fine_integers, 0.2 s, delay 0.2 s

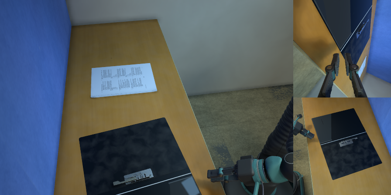R 440 157 806, 74 -33 -59, 57 -17 81, 13. Camera 706 507 1540, -11 -70 -71, -99 16 0
44017,15749,80630,18522,13032,5890,1300

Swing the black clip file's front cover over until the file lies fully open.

43074,16231,85937,18510,13030,5893,5606
